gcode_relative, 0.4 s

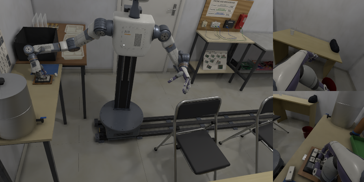R 137 -635 26, -6 46 -89, 99 13 0, 4, tips 18 33 106, 18 60 108, 7 45 63, -10 43 56, -22 42 51. L 494 263 275, 52 -65 -56, -81 -58 -7, 96, tips 15 12 123, 21 -106 124, 4 -106 125, -13 -107 122, -28 -104 102. Base. Camera 1414 -153 955, -77 15 -62, 8 99 13

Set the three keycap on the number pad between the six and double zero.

T1 G91 G1 X0.2 Y-0.4 Z2.3 A0.0 B0.0 C0.0 S7.1
T1 M100 (thumb) 0.3 -7.2 2.8
T1 M100 (index) -1.0 8.3 3.6
